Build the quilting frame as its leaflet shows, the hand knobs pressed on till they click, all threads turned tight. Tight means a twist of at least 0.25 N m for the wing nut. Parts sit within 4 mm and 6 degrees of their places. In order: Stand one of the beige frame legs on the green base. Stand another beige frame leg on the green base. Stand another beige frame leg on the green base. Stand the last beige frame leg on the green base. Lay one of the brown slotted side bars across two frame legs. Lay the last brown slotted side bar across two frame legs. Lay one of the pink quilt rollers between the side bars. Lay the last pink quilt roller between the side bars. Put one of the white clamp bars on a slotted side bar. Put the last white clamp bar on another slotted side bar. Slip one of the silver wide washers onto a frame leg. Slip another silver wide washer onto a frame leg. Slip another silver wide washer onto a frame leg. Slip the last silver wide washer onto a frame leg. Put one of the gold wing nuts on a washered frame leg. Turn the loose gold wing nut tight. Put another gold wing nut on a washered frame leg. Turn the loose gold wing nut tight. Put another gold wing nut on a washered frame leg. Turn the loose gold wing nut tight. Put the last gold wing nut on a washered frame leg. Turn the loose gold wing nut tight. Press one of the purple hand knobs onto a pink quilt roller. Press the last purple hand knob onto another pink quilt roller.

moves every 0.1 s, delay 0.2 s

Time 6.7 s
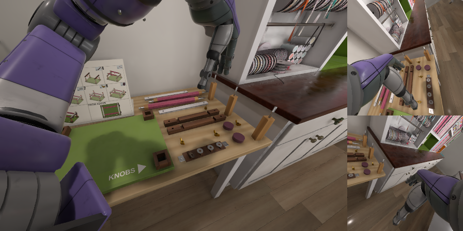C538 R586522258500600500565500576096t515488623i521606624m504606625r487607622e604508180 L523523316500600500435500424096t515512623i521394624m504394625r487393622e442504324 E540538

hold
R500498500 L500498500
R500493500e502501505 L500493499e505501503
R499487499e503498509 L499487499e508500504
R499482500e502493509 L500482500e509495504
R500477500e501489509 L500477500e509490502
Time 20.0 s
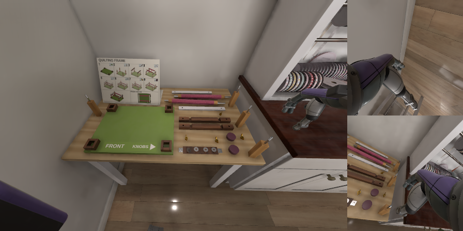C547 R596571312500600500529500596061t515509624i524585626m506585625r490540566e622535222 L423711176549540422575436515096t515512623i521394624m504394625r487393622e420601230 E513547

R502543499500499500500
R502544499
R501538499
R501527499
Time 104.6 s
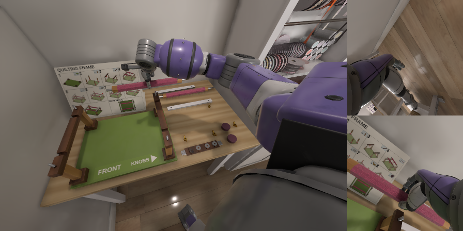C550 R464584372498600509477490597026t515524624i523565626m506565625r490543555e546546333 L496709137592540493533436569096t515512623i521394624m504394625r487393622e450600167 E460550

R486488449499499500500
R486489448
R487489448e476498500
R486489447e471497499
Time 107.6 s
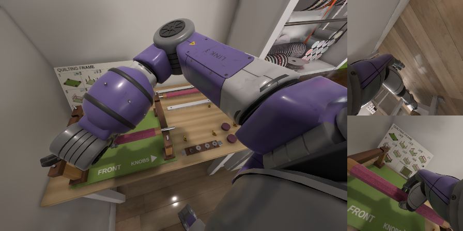C550 R444597302496600508475491596026t514524624i524565626m506565626r490543555e501527326 L496710137592540493533436569096t515512623i521394624m504394625r487393622e450600167 E460550

hold
hold
hold
Rt502516496i499491497m500492497
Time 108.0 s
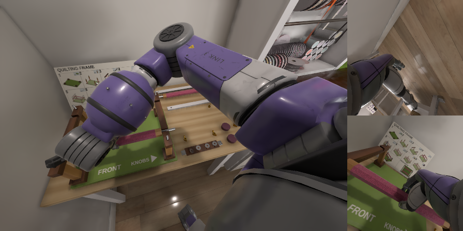C550 R444599302496600508475491596026t514524624i524565626m506565626r490543555e501529326 L496710137592540493533436569096t515512623i521394624m504394625r487393622e450600167 E460550

Rt500504499i500498499m500498499
Rt500499500i500501500m500501500
R500496500t500499500i500501500m500501500
R500484500t500499500i500502500m500502500
R501472501t500498500i500502500m500502500
R507465507499500499500t500494500i500508500m500508500r500499503e514476506
R515465515t500490500i500512500m500512500r500498506e525474510
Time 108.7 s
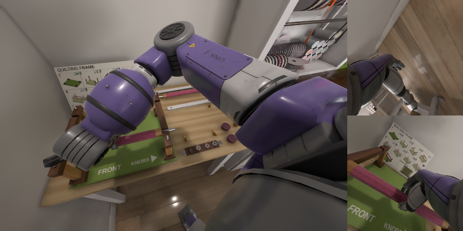C550 R444597302496600508475491596030t514522624i524567626m506567626r490543555e501528326 L496710137592540493533436569096t515512623i521394624m504394625r487393622e451600167 E460550

R526479525498500499500t501491500i500513500m500512500r500497506e540483515
R535497533i500508500r500499506e551495517
R540506538t500498500r500500504e558501516
R540507538499500499500r500500503e561502512
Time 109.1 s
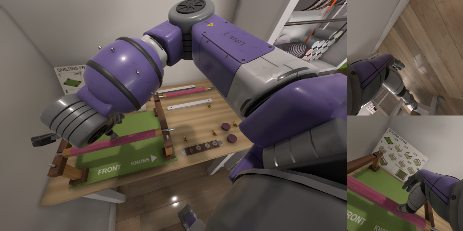C550 R450584308497600507474493596051t515513624i524579626m506579626r490541561e512519330 L496710137592540493533436569096t515512623i521394624m504394625r487393622e450600167 E460550

R540507537r500500502e561503507
R540506538499500500500e563503501
R540507538499500500500e561506496
R540505539499500499500e563506492
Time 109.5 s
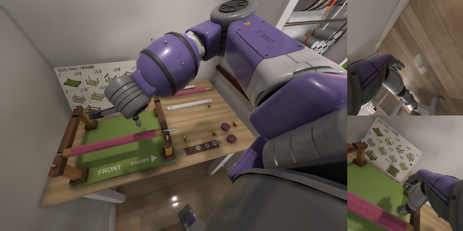C550 R466587324497600505474494596056t515511624i524582626m506582626r490540565e536520335 L496710137592539493533436569096t515512623i521394624m504394625r487393622e451600167 E460550

R540507538499500499500e556509487
R540506539499500500500e554508483
R541507539499500500500
R540506539499500499500
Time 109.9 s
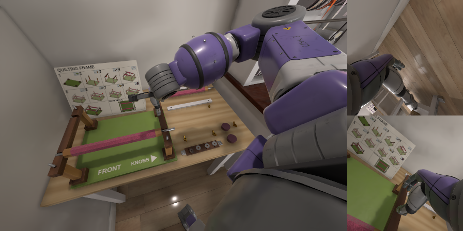C550 R485590341498600503474496596056t515511624i524582626m506582626r490540566e567523330 L496710137592540493533436569096t515512623i521394624m504394625r487393622e451601167 E460550

R540507538499500499500
R539509537
R538514536499500500500
R535522534
